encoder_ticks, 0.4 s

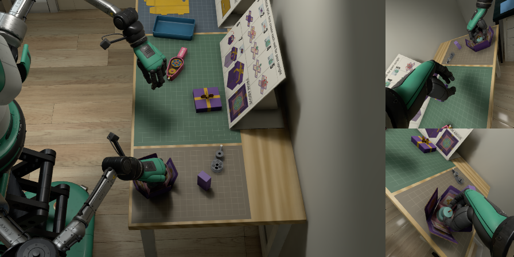R joints 101 52 -100 117 57 -54 60, 516 -82 847, -4 10 -99, 94 33 0, 13, tips 15 27 124, 16 67 125, 6 45 63, -10 42 56, -22 42 51. L joints 149 66 -137 111 -61 41 160, 523 207 962, 7 -7 -100, -64 76 -9, 14, tips 15 -32 124, 23 -62 126, 6 -61 125, -10 -40 66, -21 -39 60. Torso joints 186. Base. Camera 583 -834 2154, 4 58 -81, 100 -6 1
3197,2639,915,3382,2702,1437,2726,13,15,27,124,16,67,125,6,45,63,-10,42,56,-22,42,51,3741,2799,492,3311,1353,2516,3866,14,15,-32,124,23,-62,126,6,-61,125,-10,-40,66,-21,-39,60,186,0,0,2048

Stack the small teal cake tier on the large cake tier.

3197,2638,916,3378,2706,1437,2722,0,16,35,122,16,59,123,6,45,63,-10,42,56,-21,41,52,3741,2799,492,3311,1353,2517,3866,14,15,-32,124,23,-62,126,6,-61,125,-10,-40,66,-21,-39,60,186,0,0,2048
